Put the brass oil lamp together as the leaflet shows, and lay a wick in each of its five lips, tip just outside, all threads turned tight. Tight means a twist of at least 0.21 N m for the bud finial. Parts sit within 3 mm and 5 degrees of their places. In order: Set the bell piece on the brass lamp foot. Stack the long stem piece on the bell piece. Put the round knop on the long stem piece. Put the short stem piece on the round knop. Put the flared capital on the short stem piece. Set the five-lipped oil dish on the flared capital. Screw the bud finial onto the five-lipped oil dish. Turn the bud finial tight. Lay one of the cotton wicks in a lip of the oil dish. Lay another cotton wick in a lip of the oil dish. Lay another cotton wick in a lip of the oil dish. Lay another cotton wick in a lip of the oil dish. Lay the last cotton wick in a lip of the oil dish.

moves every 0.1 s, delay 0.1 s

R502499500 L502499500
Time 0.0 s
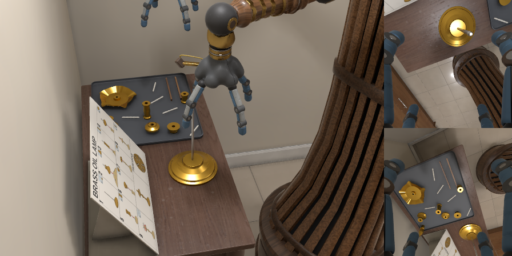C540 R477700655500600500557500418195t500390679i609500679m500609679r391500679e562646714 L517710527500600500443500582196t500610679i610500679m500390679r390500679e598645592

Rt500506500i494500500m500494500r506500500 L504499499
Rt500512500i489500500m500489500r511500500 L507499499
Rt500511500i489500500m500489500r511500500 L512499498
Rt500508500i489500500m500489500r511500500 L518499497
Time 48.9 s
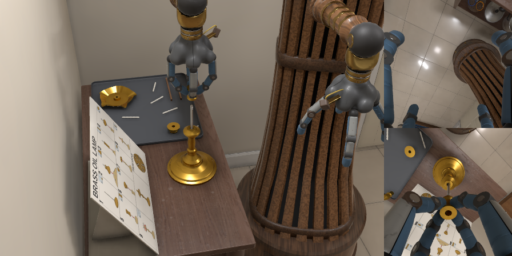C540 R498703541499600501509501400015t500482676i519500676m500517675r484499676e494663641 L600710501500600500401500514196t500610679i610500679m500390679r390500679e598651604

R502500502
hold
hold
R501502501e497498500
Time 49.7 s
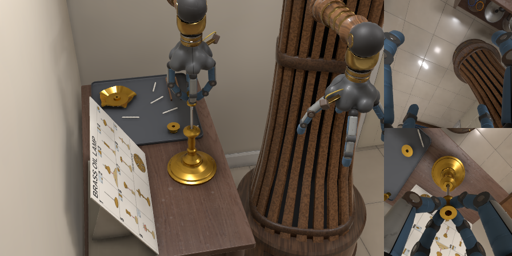C540 R498708540500600500509500400015t500482676i519500676m500517675r484499676e491660642 L600710501500600500401500514196t500610679i610500679m500390679r390500679e598651604

R501515501e486487503
R501521501e490490503
R501526501e499498502
R502529501
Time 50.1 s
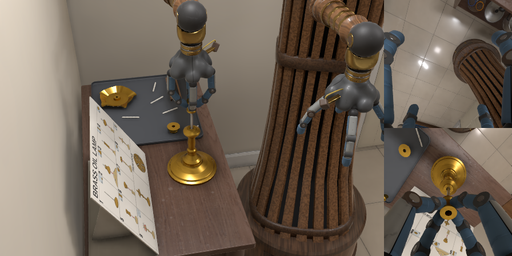C540 R497716541499600500509500400015t500482676i519500676m500517675r484500676e486655644 L600710501500600500401500514196t500610679i610500679m500390679r390500679e598651604

R502529501
R502525501
R501518502
R501510502
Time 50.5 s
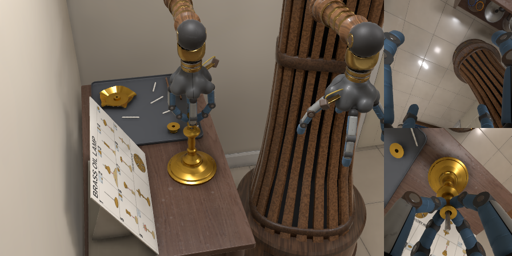C540 R498729540500600500509500400015t500482676i519500676m500517675r484499676e489658644 L600710501500600500401500514196t500610679i610500679m500390679r390500679e598651604

R501503501
hold
hold
R501499501
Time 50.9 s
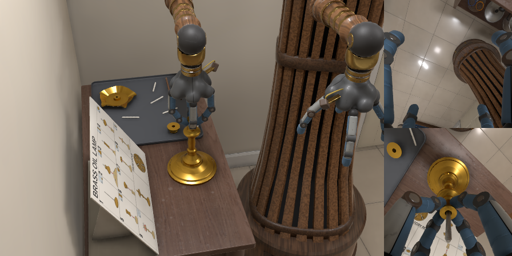C540 R497732541500600500509500400015t500482676i519499676m500517675r484499675e490658645 L600710501500600500401500514196t500610679i610500679m500390679r390500679e598651604

hold
hold
hold
hold
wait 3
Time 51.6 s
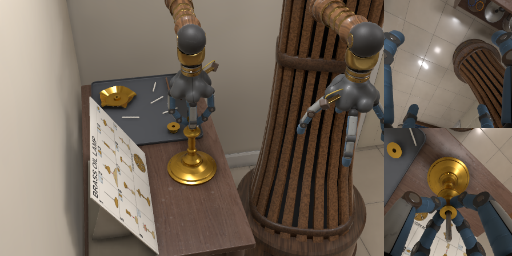C540 R497732541500600500509500400015t500482676i519499676m500517675r484499675e490658645 L600710501500600500401500514196t500610679i610500679m500390679r390500679e598651604

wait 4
R501499501
Rt500506497i491499495m498491495r509500495
R502500500t500499500i499500500m500499500r501500500
R502501500500499500500i501500500m500501500r499500500
Rt500499500i501500500m500502500r499501500
R501500501t500499500i502500500m500502500r498501500
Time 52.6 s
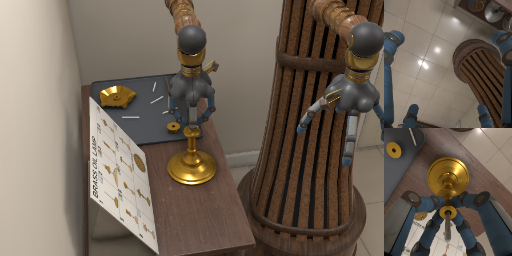C540 R498732541500600500510500400018t500480676i520499676m500518676r483499676e489658645 L600710501500600500401500514196t500610679i610500679m500390679r390500679e598651604

Rt500498500i502500500m500503500r498500500
R501493502t500489501i511500501m500511501r487500501
R502481503t500483502i517500502m500518502r481500502
R506468506t500484502i516500502m500517502r482500502
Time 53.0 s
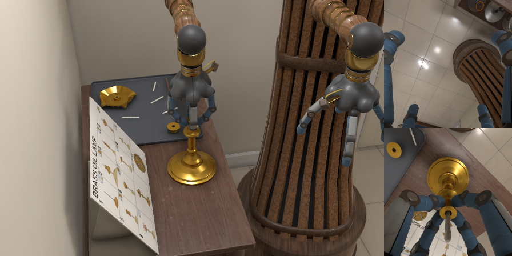C540 R498732541500600500510500401023t500478676i522500676m500521676r481499676e489658645 L600710501500600500401500514196t500610679i610500679m500390679r390500679e598651604

R511457512m500512502r488501502
R517456518t500496501
R521463521e494491511
R523481522t500499500i501500500e486483511
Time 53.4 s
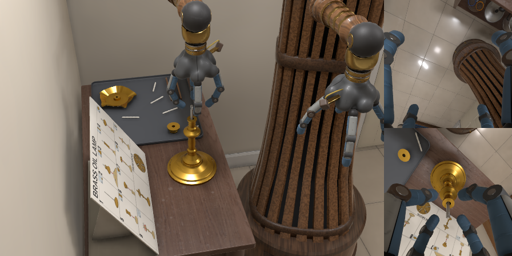C540 R502715545500600499510499400059t500460679i539500678m500539678r461500679e488656649 L600710501500600500401500514196t500610679i610500679m500390679r390500679e598651604

R525503521r499500500e490486513
R526525519e503497514
R527542518e512505514
R525551516e521512514
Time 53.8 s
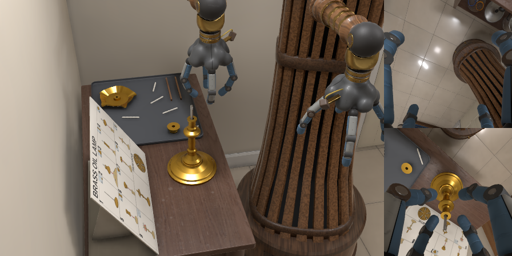C540 R512715554499600500510500400061t500460679i540500678m500540678r460500679e486651655 L600710501500600500401500514196t500610679i610500679m500390679r390500679e598651604

R521555515
R514555516
R503554521
R489549525e503493516
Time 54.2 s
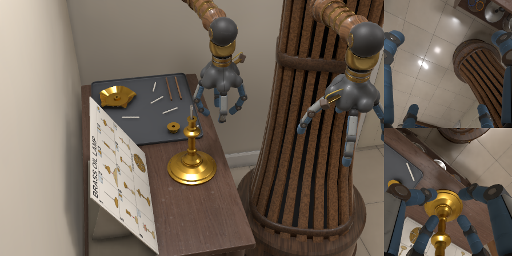C540 R520739561499600500510500401061t500460679i540500678m500540678r460500679e494656661 L600710501500600500401500514196t500610679i610500679m500390679r390500679e598651604

R475539529m500501500e496486519
R462527531e493482521
R453515531e490478522
R449508530e489477520
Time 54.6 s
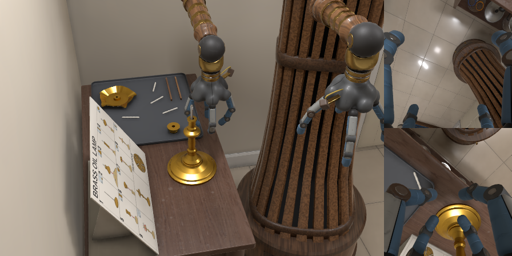C540 R510758573500600500510500401061t500460679i540500678m500541679r459500679e493651669 L600710501500600500401500514196t500610679i610500679m500390679r390500679e598651604

R448505529e506489522
R454505525500501500500e518500520
R466506520e511500511
R479511513
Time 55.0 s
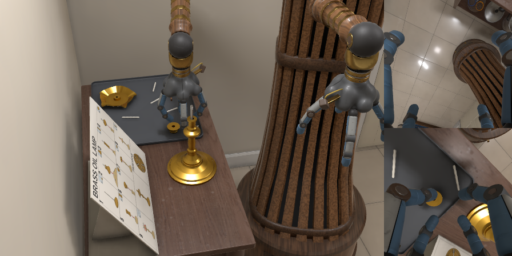C540 R487761585501600500510500400062t500460679i540500678m500541679r459500679e495645678 L599710501500600500401500514196t500610679i610500679m500390679r390500679e598651604

R490516506
R498515502
hold
hold
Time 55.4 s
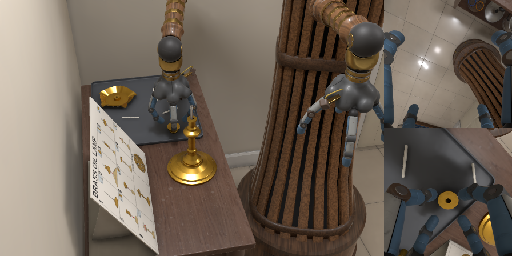C540 R481768588500600500509500400062t500460679i540500678m500541679r459500679e496646678 L600710501500600500401500514196t500610679i610500679m500390679r390500679e598651604

hold
R501499501
R501504501
R501511501
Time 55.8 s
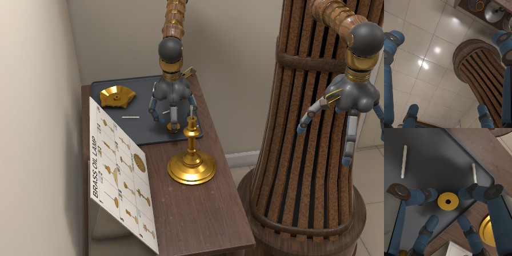C540 R481768588500600500509500400062t500460679i540500678m500541679r459500679e496647678 L600710501500600500401500514196t500610679i610500679m500390679r390500679e598651604

R501515500
R501515501
R502511501
hold
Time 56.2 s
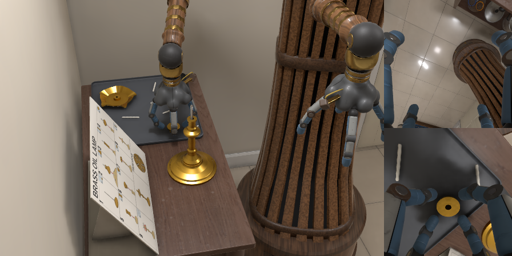C540 R481774588500600500509500400062t500460679i540500678m500541679r459500679e497649676 L600710501500600500401500514196t500610679i610500679m500390679r390500679e598651604

hold
hold
hold
Rt500505500i495500500m500495500r505500500
Rt500511500i490500500m500490500r511500500
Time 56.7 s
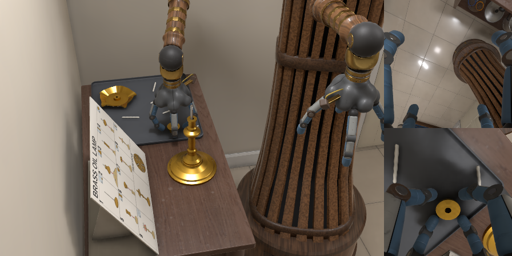C540 R481775588500600500509500400062t500460679i540500678m500541679r459500679e498650675 L600710501500600500401500514196t500610679i610500679m500390679r390500679e598651604

Rt500502499i497500499m500497499r504500499
Rt500508497i488500496m500488496r513500495
Rt500504500i497500500m500497500r504500500
Rt500502501r502500501
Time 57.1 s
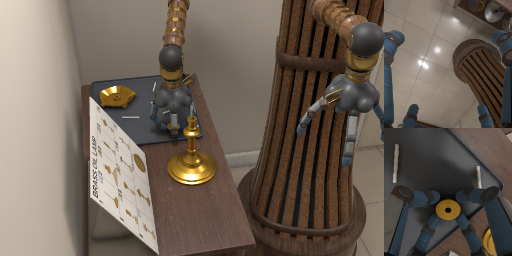C540 R481775588500600500509500400049t500466678i534500678m500534678r467500678e498650675 L600710501500600500401500514196t500610679i610500679m500390679r390500679e598651604

Rt500497501i502501501m500502501r499500501
Rt500504497i491501496m500491496r509500495
Rt500512494i481500491m500482491r518500491
Rt500515493i477500488m500477488r523500488
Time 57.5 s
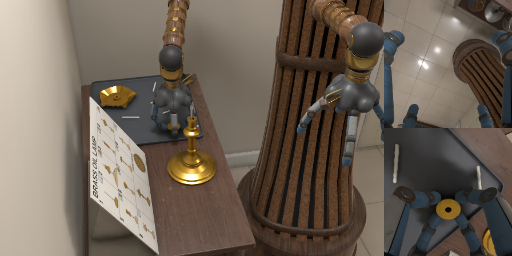C540 R481775588500600500509500400042t500469678i531500678m500531678r470500678e498650675 L600710501500600500401500514196t500610679i610500679m500390679r390500679e598651604

Rm499480489
hold
hold
Rm499481490
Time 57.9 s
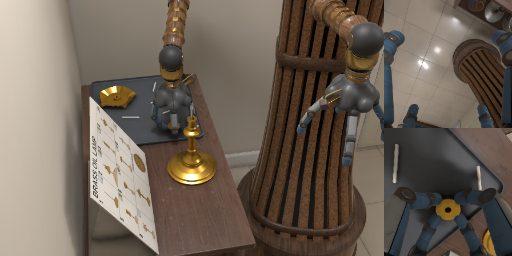C540 R481775588500600500509500400037t500471677i529500677m501528676r472499677e498650675 L600710501500600500401500514196t500610679i610500679m500390679r390500679e598651604

Rr521501489
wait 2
R501487500
R502474499
R505465496
R509459490e492489506
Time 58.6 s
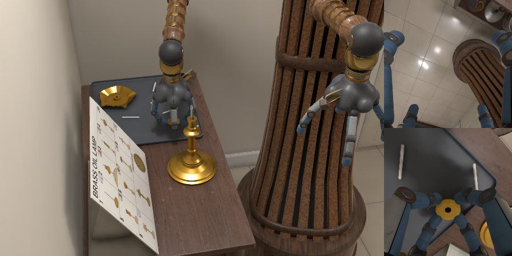C540 R481770588500600500509500400037t500471677i529500677m501528676r472499677e497648677 L600710501500600500401500514196t500610679i610500679m500390679r390500679e598651604

R513453484
R518450478e506506499
R519448474500500500500e509512495
R519445473e498508489
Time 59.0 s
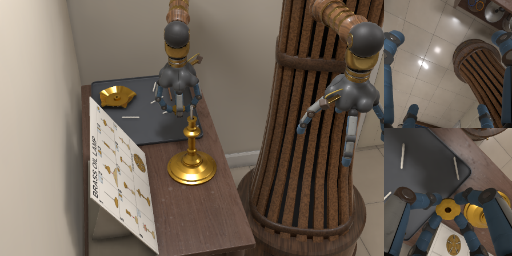C540 R487747579500600500509500400037t500471677i529500677m501528676r472499677e496646679 L599710501500600500401500514196t500610679i610500679m500390679r390500679e598651604

R517443474r521502489e489503484
R515443474e486503480
R511446474e485504476
R508450473e480501471
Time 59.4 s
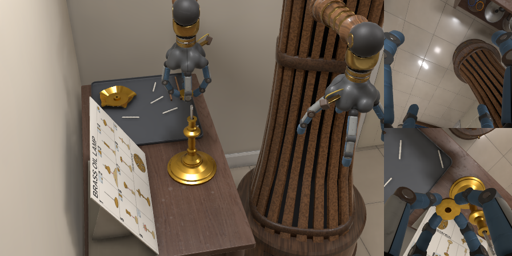C540 R494722568499600500509500400037t500471677i529500677m501528676r472500677e494648673 L600710501500600500401500514196t500610679i610500679m500390679r390500679e598651604

R507458464e474500459
R507467453e476506446
R507478452e484510446
R507488460e490508456
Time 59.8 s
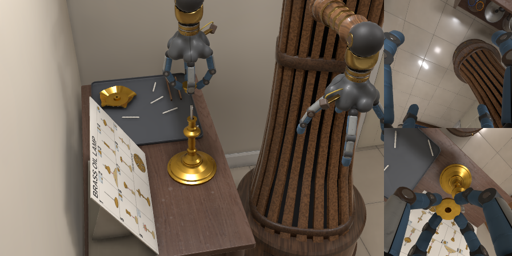C540 R496706550500600500509500400037t500471677i529500677m501528676r472500677e484649656 L600710501500600500401500514196t500610679i610500679m500390679r390500679e598651604

R505500476
R503510491
R501510500
R501504502t500513493i478499489m498481491r521502489
